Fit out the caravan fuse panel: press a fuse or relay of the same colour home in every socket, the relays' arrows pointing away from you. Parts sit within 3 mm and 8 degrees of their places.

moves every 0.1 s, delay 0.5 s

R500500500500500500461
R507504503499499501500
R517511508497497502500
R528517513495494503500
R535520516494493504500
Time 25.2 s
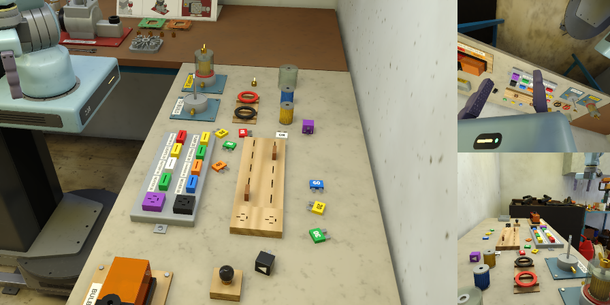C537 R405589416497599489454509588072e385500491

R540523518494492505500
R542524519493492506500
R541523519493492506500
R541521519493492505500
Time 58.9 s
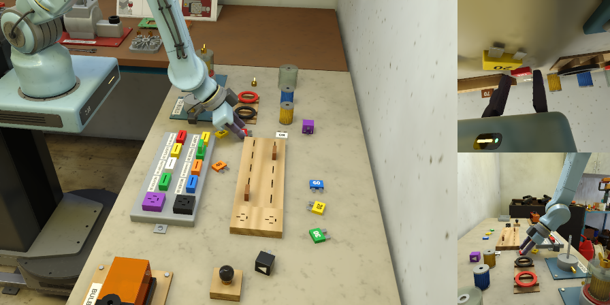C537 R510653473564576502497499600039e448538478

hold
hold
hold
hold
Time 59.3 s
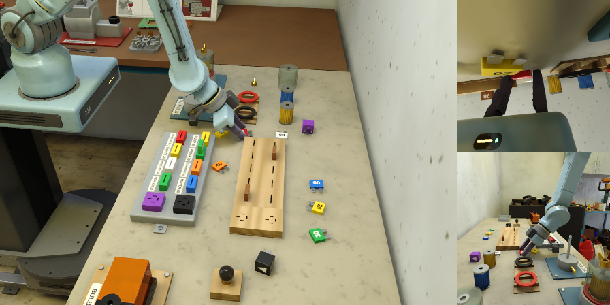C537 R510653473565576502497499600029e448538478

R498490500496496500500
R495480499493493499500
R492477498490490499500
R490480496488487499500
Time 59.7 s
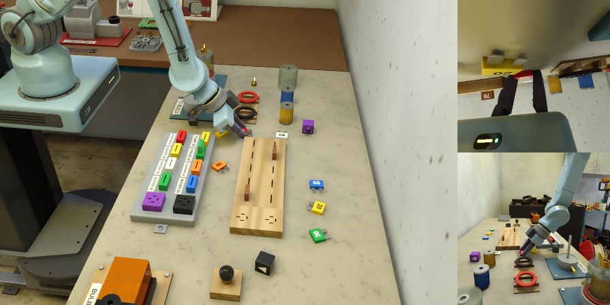C537 R510653473565576502497499600027e448538478

R490481496488486499500
R490481496487486500500
R491482496487486500500
R490485496487486499500
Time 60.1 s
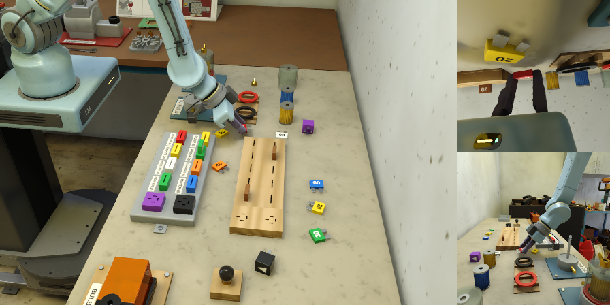C537 R509647473565576502490506599027e444532481

R490488495487487499500
R491490497487487499500
R491492496487487499500
R490494495487487500500
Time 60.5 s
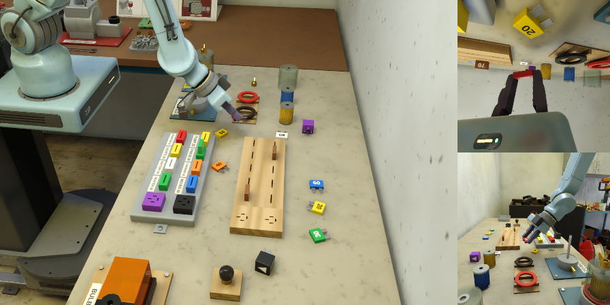C537 R505639471566575501470525592027e439526484

R490497495487486500500
R491499495487486500500e503500509
R491500495487487500500e504501510
R491501496486487500500e504501507
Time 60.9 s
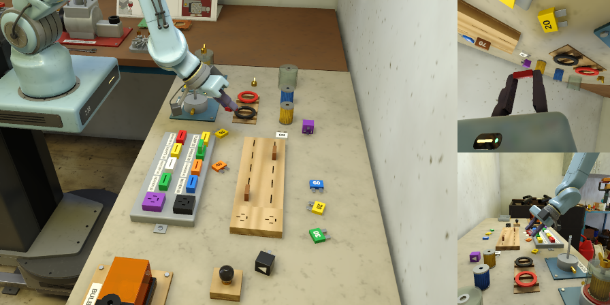C537 R501634469567574500455541579027e437523487

R491501494486487499500
R491501495487487499500
R491501495487487500500
R491501495487487500500
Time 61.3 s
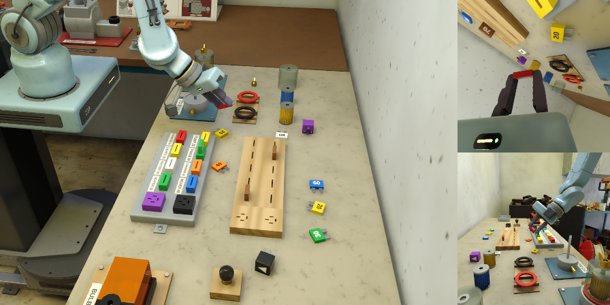C537 R496632467568573499440557556027e437521492

R491501495486487500500
R492500494486487500500
R492500494486487500500
R492500495486488500500
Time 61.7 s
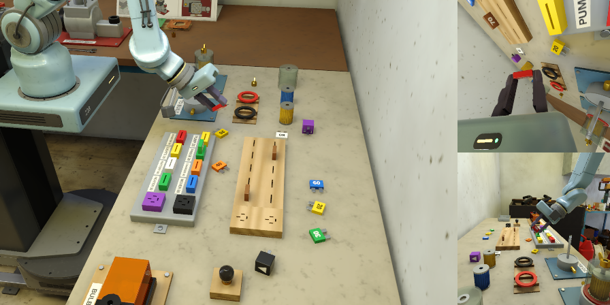C537 R492633464570571498432567530027e438522493

R491500495486488500500
R492500495486487501500
R492500495487487501500
R492500495487488500500
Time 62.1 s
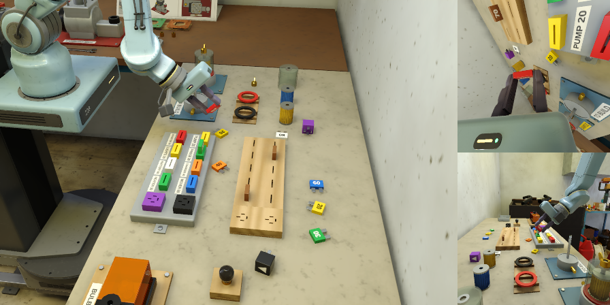C537 R489633462571570497430571501027e440523495

R492500494486488500500
R493500495485487501500
R493500495485487501500
R492500495486488500500
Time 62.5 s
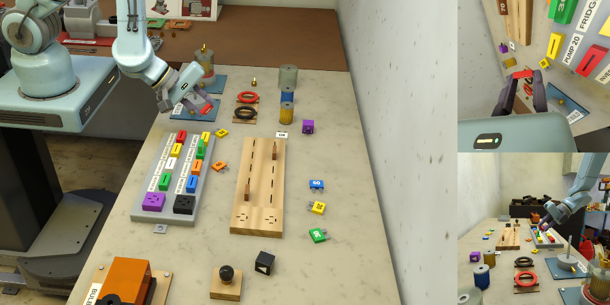C537 R485633460572569495432568473027e441524496

R492500495486488500500
R493501495486488501500
R493503495486488501500
R493503495486488501500
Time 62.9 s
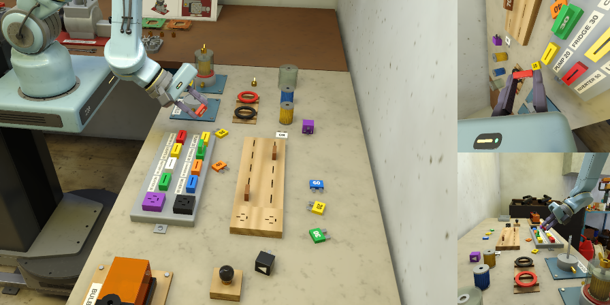C537 R482633457573568494440559447027e443526498

R493503496486488501500
R493504496485488501500e511512503
R493505496485488501500e512514502
R493506496486488501500e512514500
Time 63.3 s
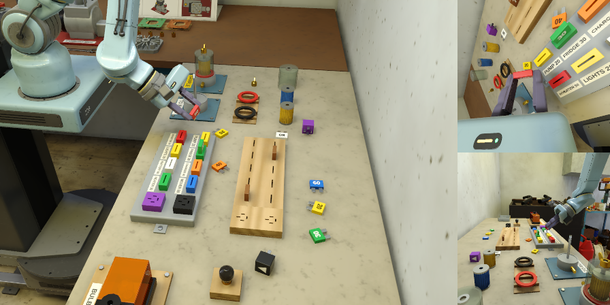C537 R478633455574567493452545425027e446529498

R493506496486489501500e510513499
R494506497487490501500e509512498
R495504498489491501500e507510498
R496503498492493500500e506508499
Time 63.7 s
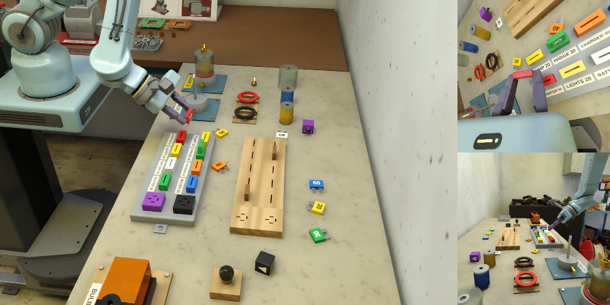C537 R475635453575566492467527409027e451533499

R498502499496497500500e504505499
hold
R500500500500500500500
hold
